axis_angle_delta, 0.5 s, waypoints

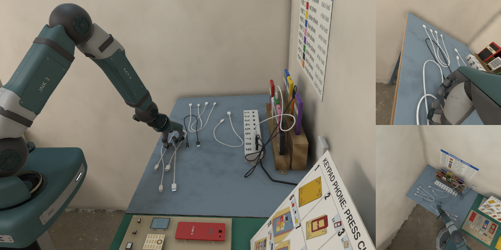R 325 480 1, -7 5 -100, 61 79 0, 4, tips 18 33 106, 18 61 107, 6 44 74. Base. Camera 601 -485 606, -19 87 -46, 98 16 -11

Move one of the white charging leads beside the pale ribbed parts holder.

position: -0.1 0.0 -1.3; rotation: 0.70 -0.69 -0.17 0.1; gripper: 0.7; thumb: 0.0 -0.2 0.2; index: -0.1 0.3 0.2; middle: 0.0 0.0 0.0
base: 0.0 0.0 0.0
